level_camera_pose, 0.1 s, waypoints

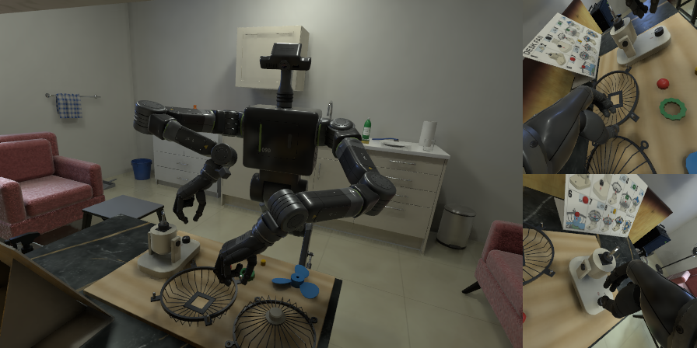R -196 379 774, 0 100 0, -95 0 -33, 14, tips 16 34 122, 23 62 124, 6 63 124, -10 40 65, -21 39 59. L -34 428 560, 0 100 0, 100 0 -1, 22, tips 15 -28 124, 24 -65 126, 6 -65 125, -10 -40 66, -22 -39 59. Base. Camera 1267, 2 28 96, 100 -6 0
R451595443500600500405500467014t500500500i500500500m500500500r500500500l500500500 L492607390500600500600500499022t500500500i500500500m500500500r500500500l500500500 B500500500

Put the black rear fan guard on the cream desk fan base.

R454594438500600500420500440017t499495502i500503501m501503501r500499502l501499501 Li500500499r500500499l500500501 B500499500
